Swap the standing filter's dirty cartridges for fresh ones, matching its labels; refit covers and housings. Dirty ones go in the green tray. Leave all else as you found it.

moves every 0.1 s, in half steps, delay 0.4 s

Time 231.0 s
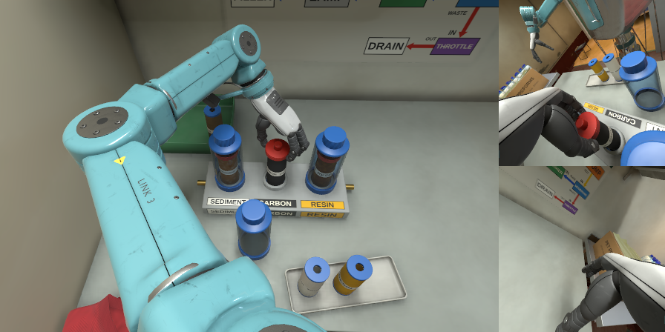C554 R625604285500600500554500584096t515488623i521606624m504606625e666557215 L510627352501600500416500554048t514486624i522422625m504424625e456571309

hold
L500498500t500501500i500498500m500497500
L500490500i500498500
L500480500
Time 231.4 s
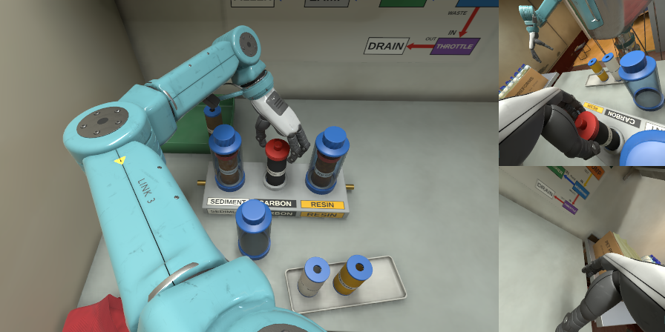C554 R625604285500600500554500584096t515488623i521606624m504606625e666557215 L510627352500600500416500554058t515491624i522416625m504418625e456571309

L500476500
L500478498
L500488500
L500496500
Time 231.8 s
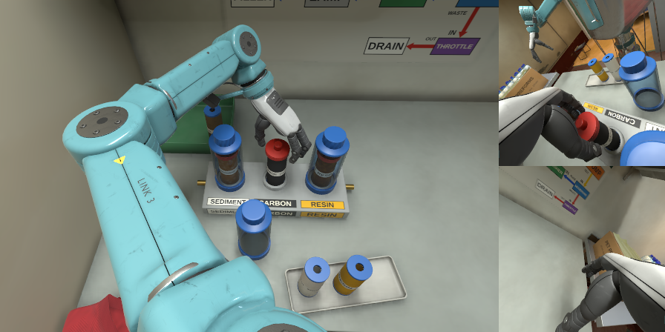C554 R625604285500600500554500584096t515488623i521606624m504606625e666557215 L510626352500600500416500554064t515493624i521414625m504414625e456571309

hold
Lt500497500i500503500m501503500
Lt500492500i500509500m501508500
Lt500488500i500512500m500512500
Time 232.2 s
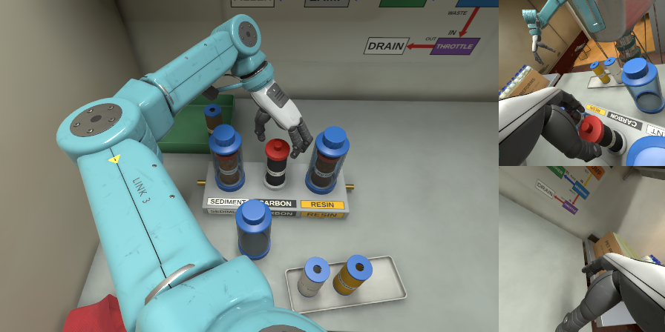C554 R625604285500600500554500584096t515488623i521606624m504606625e666557215 L510622352500600500416500554065t515493624i521413625m504413625e455569309

Lt500489500i500512500m500512500
Lt500490500i500511500m500512500
Lt500491500i500505500m500505500
Lt500497500i500504500m500504500
Lt500497500m500502500
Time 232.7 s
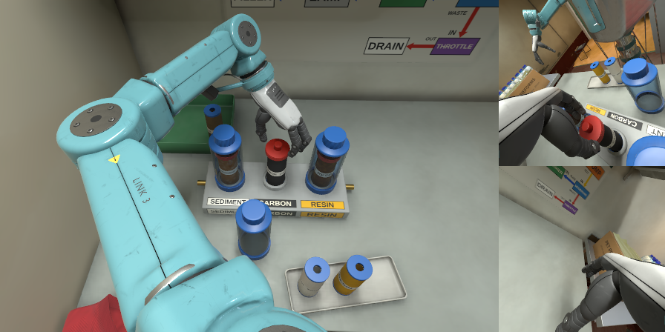C554 R625604285500600500554500584096t515488623i521606624m504606625e666557215 L510622352500600500416500554054t515488625i521419625m504419625e455569309

Lt500496499i500504499
Lt500492498i500506498m500503499
Lt500494498i500504499
L500504500m500502500
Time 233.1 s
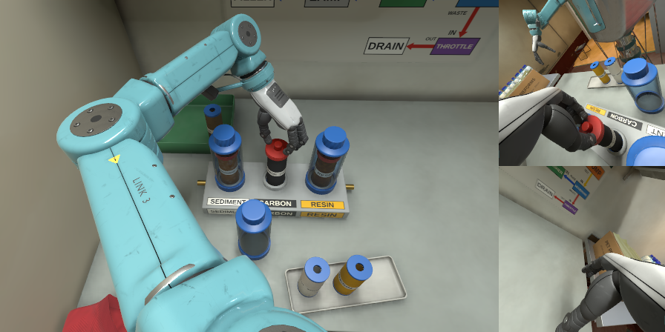C554 R625604285500600500554500584096t515488623i521606624m504606625e666557215 L510622352500600500416500554030t515476625i521431625m504431625e455569309

L500510500t500504501i500496501m500499501
L500514500i500496501m500498501
L500518500
L498524500t500505502
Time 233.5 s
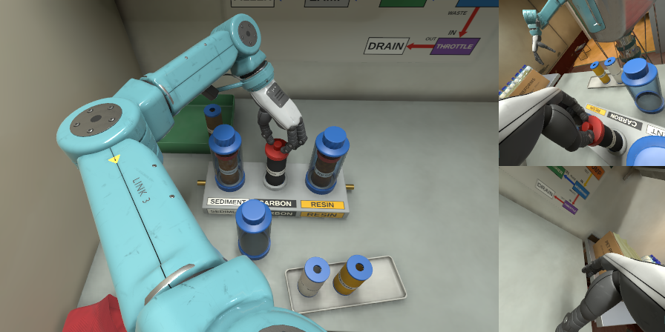C554 R625604285500600500554500584096t515488623i521606624m504606625e666557215 L510622352500600500416500554019t515470623i521437624m504434624e455569309

L498530502t499505502
L498532502t499505502i500498501
L498534500t499506502m500498501
L498536500i500497501m500498501
